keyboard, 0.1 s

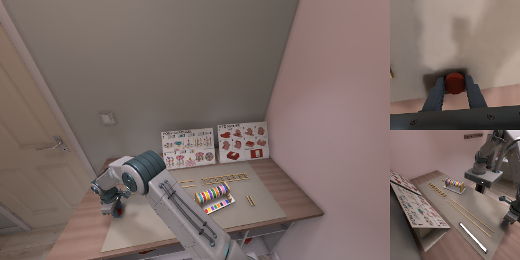R -402 711 377, 0 100 0, 8 0 -100, 32. Base. Camera 740, 0 50 87, 100 0 0

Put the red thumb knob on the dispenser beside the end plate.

> d2 r9 w1 x5
